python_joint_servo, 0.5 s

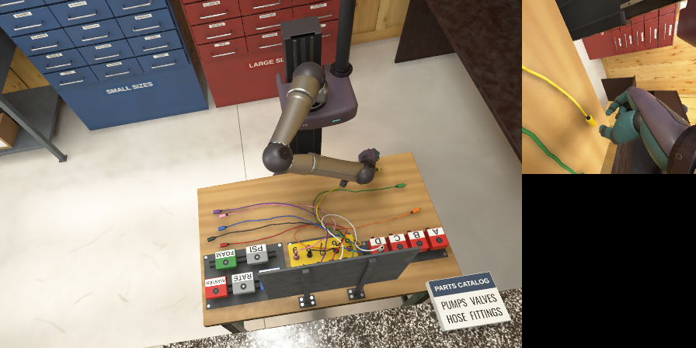R joints 27 90 55 111 138 -48 29, 256 237 58, -6 60 -80, -99 -11 0, 11, tips 15 28 125, 15 66 126, 7 43 74, -10 40 66, -21 39 59. Torso joints 856. Base. Camera 1012 -174 1408, -51 -4 -86, 12 99 -12
arm.servo_j([0.473, 1.576, 0.962, 1.943, 2.417, -0.831, 0.499])
arm.gripper.move(0.011)
arm.move_thumb(0.015, 0.028, 0.125)
arm.move_index(0.015, 0.066, 0.126)
arm.move_middle(0.007, 0.043, 0.074)
arm.move_ring(-0.010, 0.040, 0.066)
arm.move_little(-0.021, 0.039, 0.059)
torso.move(0.856)
base.move(0.000, 0.000, 0.000)

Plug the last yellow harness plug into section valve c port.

arm.servo_j([0.586, 1.788, 0.950, 1.835, 2.405, -0.891, 0.222])
